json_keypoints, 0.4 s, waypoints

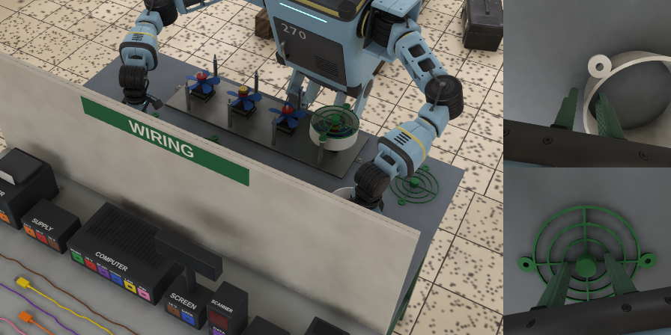R 587 -321 19, 0 0 -100, 93 36 0, 49. L 538 473 37, 0 0 -100, -64 -77 0, 26. Base. Camera 1610 856 1445, -56 -40 -73, -59 81 1
{"right": {"points": [587.1, -320.9, 138.6, 554.9, -333.0, 18.6, 619.1, -308.1, 18.6]}, "left": {"points": [538.2, 473.5, 157.3, 523.3, 455.6, 37.3, 552.8, 490.8, 37.2]}, "base": [0.0, 0.0, 0.000]}

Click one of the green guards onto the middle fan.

{"right": {"points": [586.9, -320.9, 138.7, 570.5, -327.0, 18.7, 603.0, -314.1, 18.7]}, "left": {"points": [538.1, 473.5, 157.1, 530.7, 464.4, 37.1, 545.3, 481.9, 37.1]}, "base": [0.0, 0.1, 0.000]}
